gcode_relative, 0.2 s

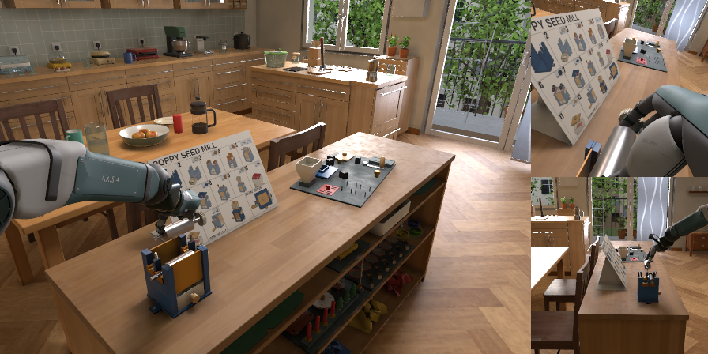R 544 -652 1008, 48 2 -88, 2 -100 -1, 46, tips 15 6 124, 14 89 125, 6 45 62. Base. Camera -146 -271 1474, 65 -64 -42, -70 -72 1

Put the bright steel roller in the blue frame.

G91 G1 X0.2 Y-0.2 Z-24.5 A0.0 B0.0 C0.0 S30.7
M100 (base) 0.1 0.0 0.1
